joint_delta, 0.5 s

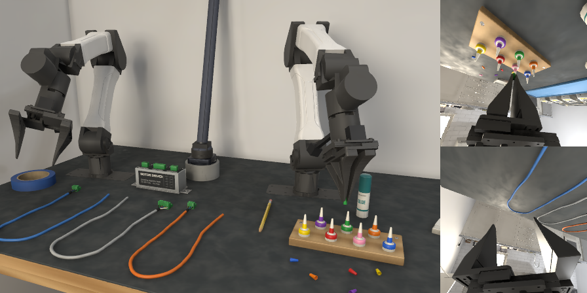R joints 6 -31 132 42 92 -27, 313 -300 924, 60 3 -80, -43 85 -29, 75. L joints -18 -23 132 41 91 2, 295 379 890, 46 17 -87, -35 94 0, 5. Camera 1025 323 1169, -94 -25 -25, -25 97 0

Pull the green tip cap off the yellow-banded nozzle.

L490500512489499496495
